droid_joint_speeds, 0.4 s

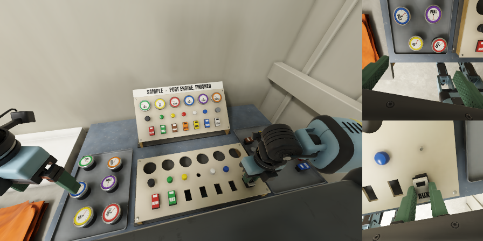R joints 90 75 -98 142 -107 81 69, 267 -296 954, 0 0 -100, -1 -100 0, 22. L joints 97 62 -66 139 104 -104 64, 286 250 1120, -1 0 -100, -24 -97 1, 110. Torso joints 503. Base. Head -11 44. Camera 114 -16 1432, 71 -14 -69, -20 -98 0

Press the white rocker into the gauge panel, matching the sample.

[-0.15, -0.04, -0.07, -0.07, -0.19, -0.11, 0.01, 0.92, 0.00, 0.00, 0.00, 0.00, 0.00, 0.00, 0.00, 0.00, -0.001, 0.000, 0.000, 0.000, 0.00, 0.00]
